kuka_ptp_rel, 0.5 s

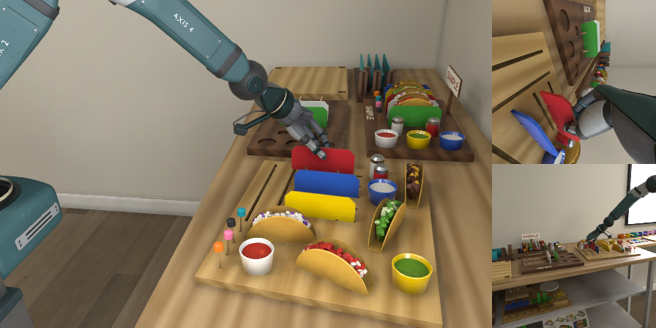R joints 58 36 100 -4 -62, 384 -571 94, -24 -62 -75, 97 -23 -12, 0, tips 16 38 125, 21 53 122, 5 52 121. Torso joints 618. Base. Camera -429 -576 495, 87 19 -46, 18 -98 -6

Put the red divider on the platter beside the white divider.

PTP_REL {A1 -2.25, A2 -11.78, A3 8.60, A4 5.60, A5 -2.98}
